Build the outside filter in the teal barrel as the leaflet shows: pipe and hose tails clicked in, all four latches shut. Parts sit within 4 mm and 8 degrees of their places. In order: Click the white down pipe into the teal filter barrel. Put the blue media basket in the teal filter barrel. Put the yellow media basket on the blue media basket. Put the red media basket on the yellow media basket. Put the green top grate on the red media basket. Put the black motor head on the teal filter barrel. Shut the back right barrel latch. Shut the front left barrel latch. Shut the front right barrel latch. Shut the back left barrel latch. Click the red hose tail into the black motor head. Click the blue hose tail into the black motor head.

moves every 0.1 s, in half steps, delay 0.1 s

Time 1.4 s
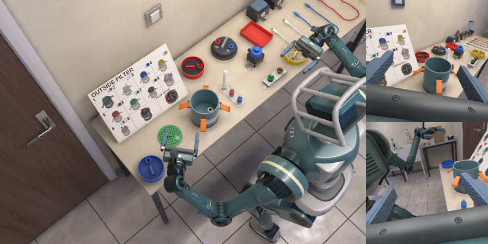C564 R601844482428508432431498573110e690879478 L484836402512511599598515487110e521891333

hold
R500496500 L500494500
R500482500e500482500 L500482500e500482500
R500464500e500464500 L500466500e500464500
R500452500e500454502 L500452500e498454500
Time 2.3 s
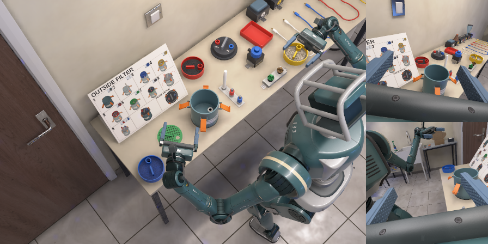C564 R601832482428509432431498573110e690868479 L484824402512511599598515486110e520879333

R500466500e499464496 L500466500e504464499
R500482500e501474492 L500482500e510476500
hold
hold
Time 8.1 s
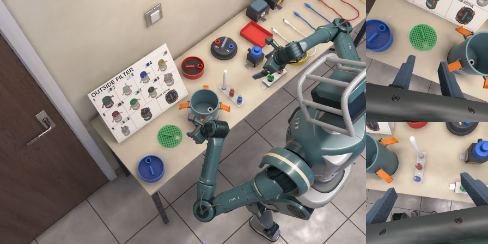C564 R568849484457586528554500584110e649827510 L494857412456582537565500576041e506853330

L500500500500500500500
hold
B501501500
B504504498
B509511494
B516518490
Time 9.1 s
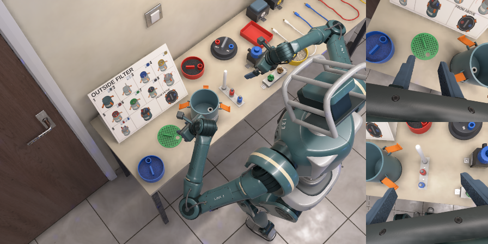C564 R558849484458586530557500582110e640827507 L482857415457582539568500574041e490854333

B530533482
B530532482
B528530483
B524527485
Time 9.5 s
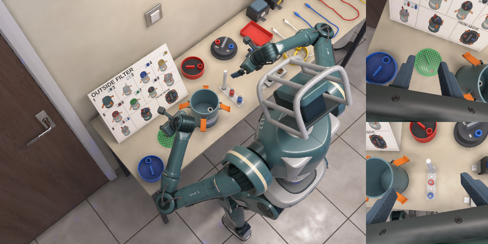C564 R544849486460586532562500579110e628827504 L464857421460582541572500570041e469854339

L502500500 B519522488
B514516492
B509509495
hold
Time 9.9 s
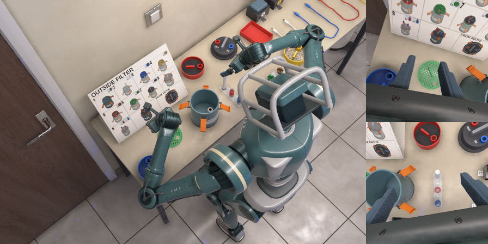C564 R535849487461586533565500576110e619827502 L452857425461582542574500567041e454854343

hold
hold
hold
hold
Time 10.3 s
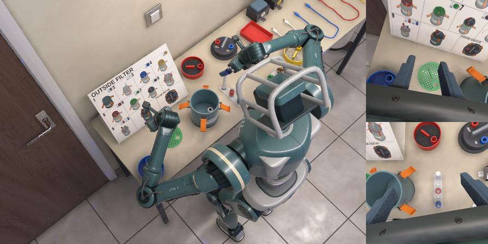C564 R535849487461586533565500576110e618827502 L452857426461582543574500567041e453854343

R499502506503488491460
R498502510505472481460
R495502517504458473460
R493504519505450469460
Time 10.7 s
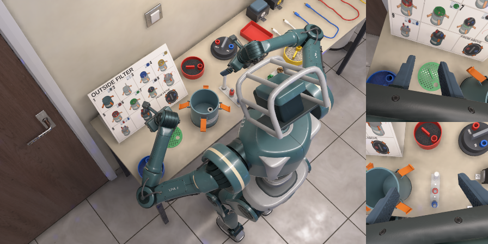C564 R534849488464588531557494582098e618826502 L452857426461582543574500567041e453854343

R493508521505442467460
R495512523503438465461
R495516523499436468500
R495520521497434470500
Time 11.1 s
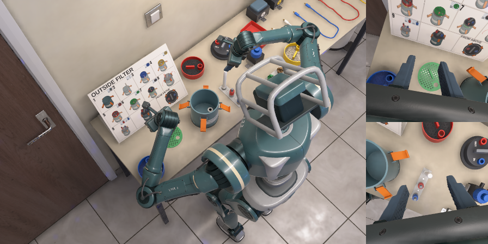C564 R533850493476595520516483597062e613824503 L452857426461582543574500567041e453854343

R495530519496434472500
R497540519494434473500
R496554515490438477500
R498564510489444481500
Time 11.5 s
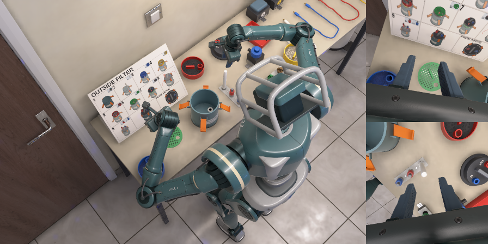C564 R532857497491599508465489593041e608824504 L452857426461582543574500567041e453854343

R501560506492460489500
R500546502497478494500
R500524500500490498500
hold
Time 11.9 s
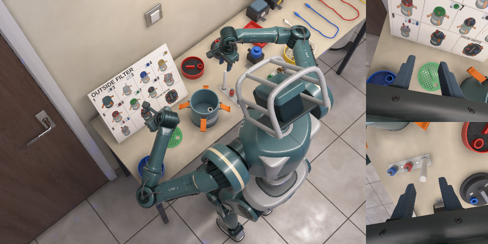C564 R532869499500600500438500579041e605828503 L452857426461582543574500567041e453854343

R500500500
hold
R502502498500502500493
R505516495
R507532491
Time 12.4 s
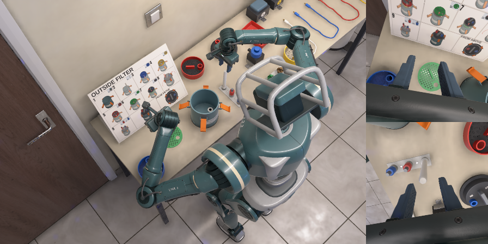C564 R532870499500600500437500578038e606828503 L452857426461582543574500567041e453854343

R507542493
R505544495
R502546498
R500546500
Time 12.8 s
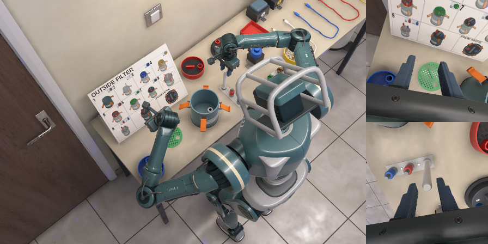C564 R533878497500600500437500578034e607832502 L452857426461582543574500567041e453854343

R500542500
R500534500
R500518500
R500506500
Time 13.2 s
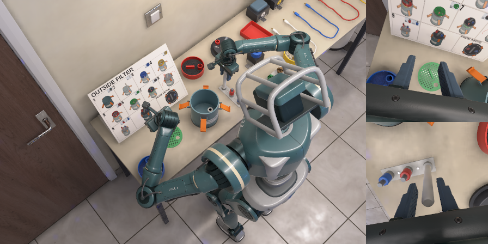C564 R533887497500600500438500578034e608835501 L452857426461582543574500567041e453854343

hold
R500500500498500500467
hold
hold
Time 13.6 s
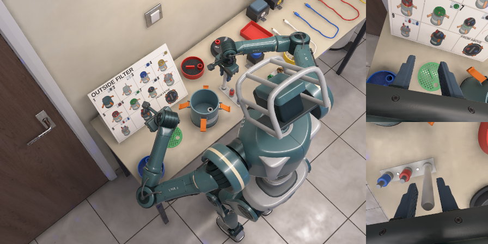C564 R533888497500600500437500578030e608836501 L452857426461582543574500567041e453854343

hold
hold
hold
R502498498
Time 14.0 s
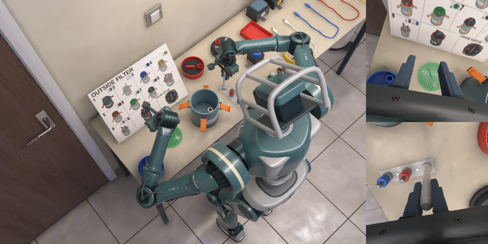C564 R533888498499600500438499578015e608836501 L452857426461582543574500567041e453854343

R502492498
R502484498
R502478498
R502472498
R502470498
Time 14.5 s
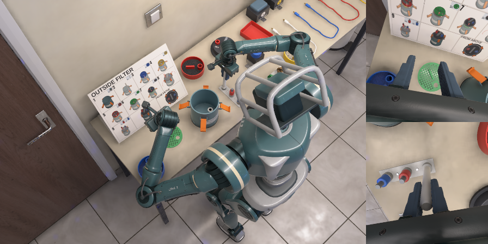C564 R533888498499600500438499578015e608836501 L452857426461582542574500567041e453854343

hold
hold
hold
hold
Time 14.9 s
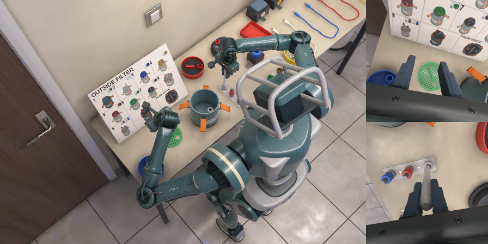C564 R533884497500600500437500578015e608834501 L452857426461582543574500567041e453854343

R500500500
R500488500
R498466502
R500440502
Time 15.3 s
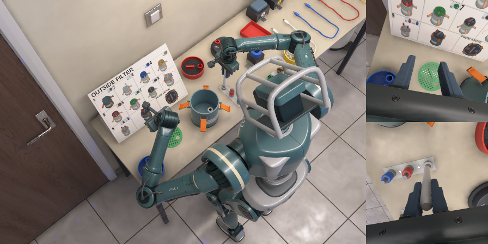C564 R533882497500600500437500578015e608834502 L452857426461582543574500567041e453854343

R500416500
R497404496502500500500
R493402491e481446509
R486414478e475430508
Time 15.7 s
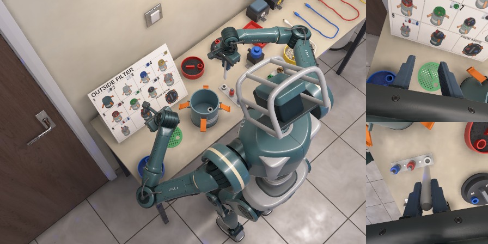C564 R533864497499600500437499578015e606827503 L452857426461582543574500567041e453854343

R476434461500500498500e468436505
R468454448e458448501
R465470443e455456497 Le500498498
R464480441e452470493
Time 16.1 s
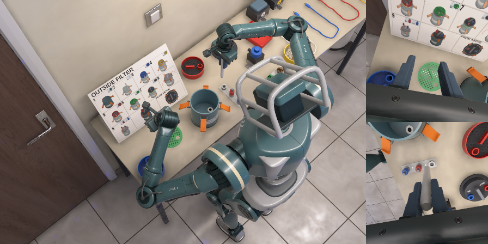C564 R527851488500600500437500578015e599814504 L452857426461582543574500567041e453853343

R464486439e450482492
R462492439e448492490
R462496437
R465500443
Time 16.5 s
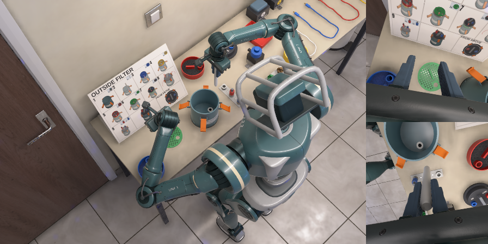C564 R519848475500600500437500578015e588809502 L452857426461582543574500567041e452853343

R471500454
R481500471
hold
hold
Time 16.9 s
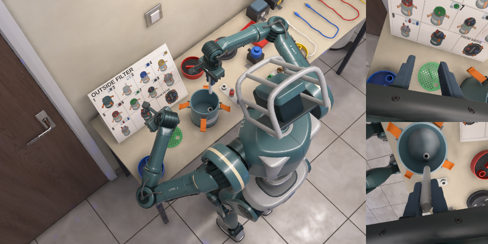C564 R513848466500600500437500578015e579809499 L452857426461582543574500567041e453853343

hold
hold
R502524498
R503552495
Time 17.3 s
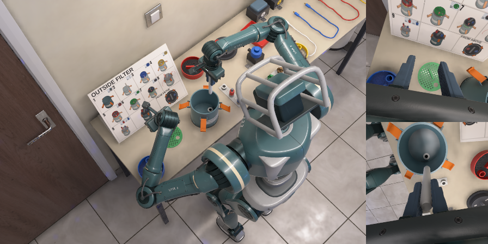C564 R514849466500600500437500578015e579809499 L452857426461582543574500567041e453853343

R503582495
R502598498
R500604498498500500500
R500600498
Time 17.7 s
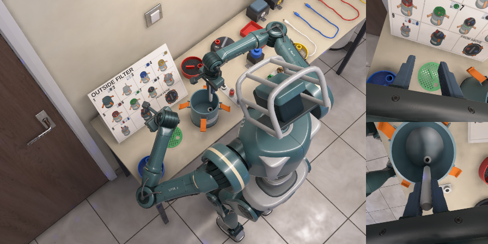C564 R514867465500600500437500578015e580817500 L452857426461582543574500567041e453853343

R500580498
R500554498
R500526500
R500508500
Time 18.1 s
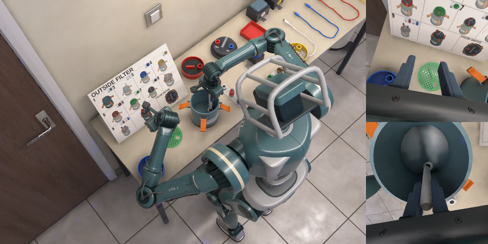C564 R514883465500600500437500578015e580826499 L452857426461582543574500567041e453853343

hold
hold
R500508502
R499518506
R499522506
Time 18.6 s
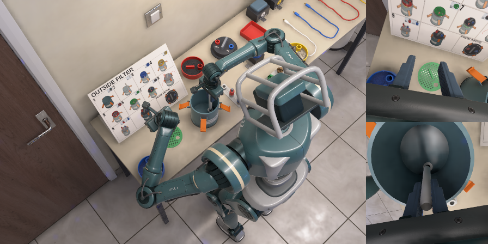C564 R514883465500600500437500578015e580827499 L452857426461582543574500567041e453853343

R500518502
R500516498
R500516498
hold
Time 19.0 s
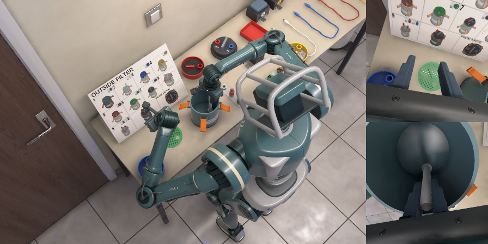C564 R514888466500600500437500578015e581829499 L452857426461582543574500567041e453853343

hold
hold
R498508500
R498514500
R500520500
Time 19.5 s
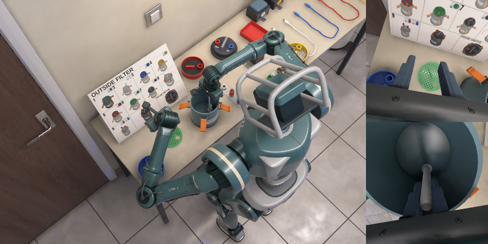C564 R514889466501600500437500578015e580829498 L452857426461582543574500567041e453853343

R500524500
R500526500
R500526500498500502500
hold
hold
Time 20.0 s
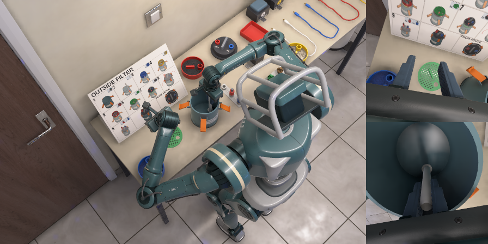C564 R514889466500600501437500578015e580829498 L452857425461582543574500567041e453853343

R500532500
R500538500
R498538500
hold
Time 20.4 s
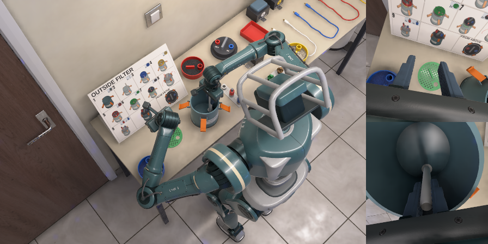C564 R514889466500600501437500578015e581830498 L452857425461582543574500567041e453853343

hold
R498528500
R498518500
R498508500
R498500500
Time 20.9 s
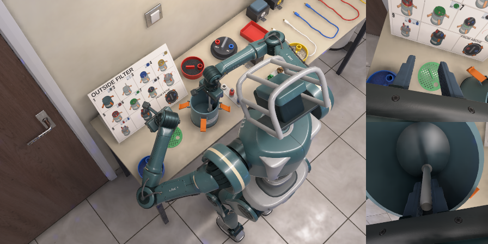C564 R514889466500600500437500578015e581830498 L452857426461582543574500567041e453853343

R498498500
hold
hold
R498500498500500500510 L494506477492506499488e494482473
R498496498500500500509 L488512449481512497500e485452442
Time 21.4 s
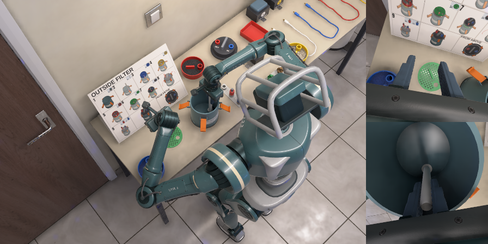C564 R514889466500600500437500578015e581829499 L452857426461582543574500567041e452853343

R498476500 L480520422471516494500e482424414
R500452502 L477526406464522491500e493418404
R500426502 L476534398462524488500
R503410506 L478544400463524483500
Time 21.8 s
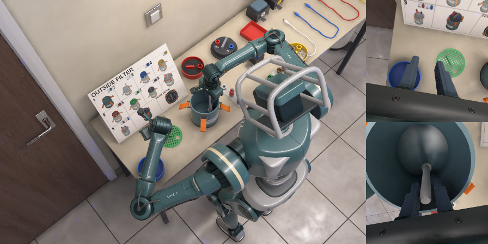C564 R514884466500600500437500578024e581827499 L448861411469590530582510556029e450840327

R520418523507500503500 L482562414467522481500
R541436544515500508506 L487578431470520478500
R559464566520500513500 L496594458477514479500
R567488577523500515500e604480518 L501600480485508480500
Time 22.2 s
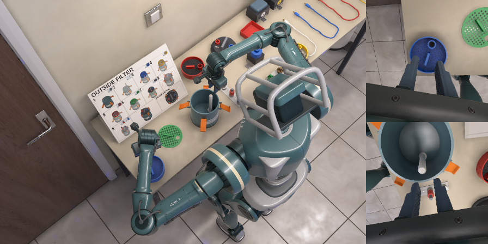C564 R518866471497600506437494578027e586818502 L444874392485598509592510539029e453828312

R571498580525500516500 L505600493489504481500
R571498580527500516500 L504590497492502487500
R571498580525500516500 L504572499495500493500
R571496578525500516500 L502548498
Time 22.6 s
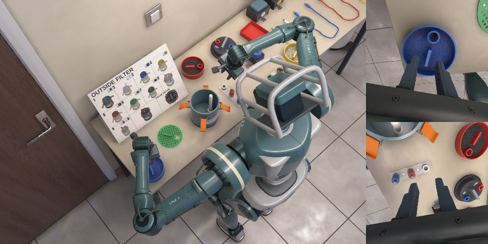C564 R533864488485596524440472575030e610815504 L445895390499600501594501535029e454836315

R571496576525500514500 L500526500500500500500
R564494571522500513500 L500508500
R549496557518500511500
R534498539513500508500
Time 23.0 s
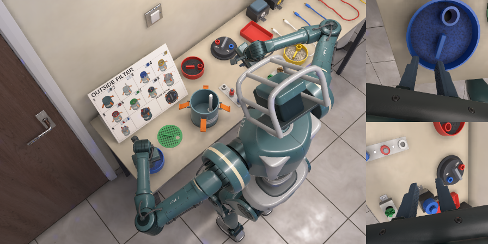C564 R549863504474588540444452568030e636816498 L445901389500600500594500535029e455839316

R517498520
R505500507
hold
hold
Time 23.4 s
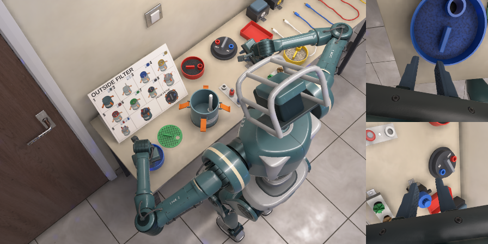C564 R554863510471584546445447564030e643816494 L445901389500600500594500535029e455839316

L501500518
L502500536
L503502546500498500500
L503502548
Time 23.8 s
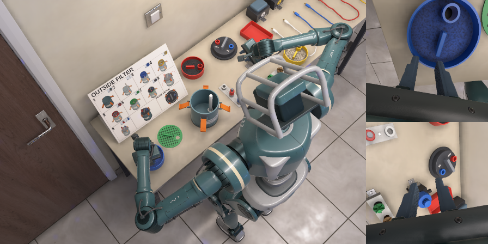C564 R554863510472584546445447565030e643816494 L445901393500600500594500535029e455842319

L503500542
L503500532
L503502518
hold
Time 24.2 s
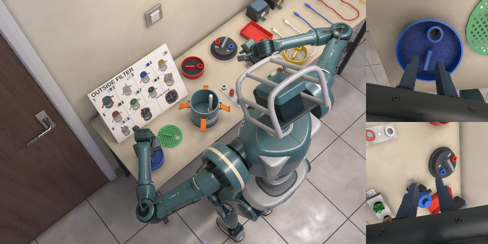C564 R554863510472584546445447565030e643816494 L446901402500600500594500535029e454848327

hold
hold
L498512498
L498524498500502500500
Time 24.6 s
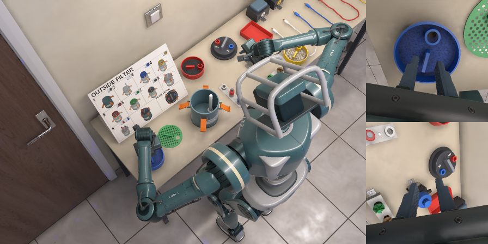C564 R554863510472584546445447565030e643816494 L446902403500600500594500535029e454849328

L500530498
L500526500
L500516500
hold
